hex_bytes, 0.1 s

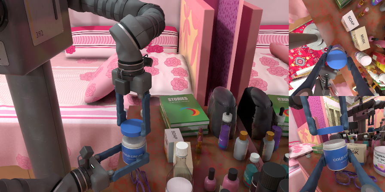R -33 498 597, 79 0 61, 61 0 -79, 68. L -37 402 598, 0 100 1, 79 0 -61, 70. Camera 598, -1 46 89, 100 1 0

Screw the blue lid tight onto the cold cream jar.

80080080080080080087A7FE802812800800800838
